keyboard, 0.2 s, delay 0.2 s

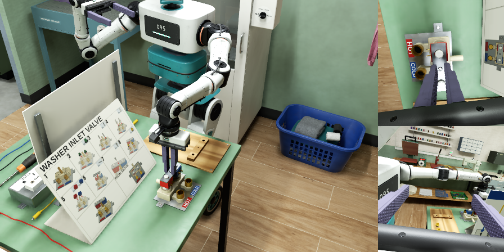R -282 563 1527, 80 12 -58, -58 -3 -81, 128. L -63 899 975, -1 100 0, -93 -1 37, 14. Base. Camera 992, 0 59 81, 100 0 0

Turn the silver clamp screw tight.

L> x14
